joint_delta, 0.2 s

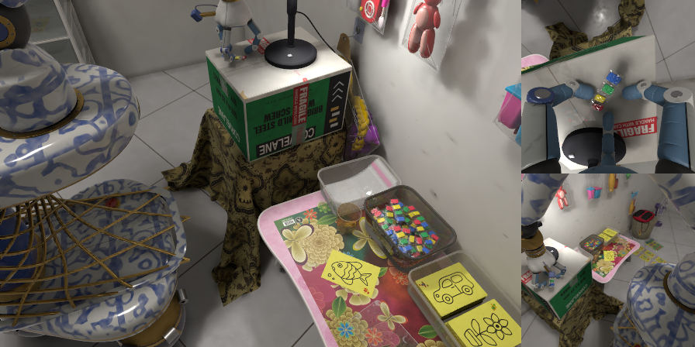R joints -19 46 12 95 -13 41 -13, 506 226 583, 0 -1 -100, 64 76 -1, 44, tips 0 -30 133, 26 15 132, -26 15 132. Torso joints 292. Camera 257 -671 1089, 22 65 -72, 94 -35 -3

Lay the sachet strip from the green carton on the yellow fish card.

R499505499499499495501501t500499500i500500500m500500500
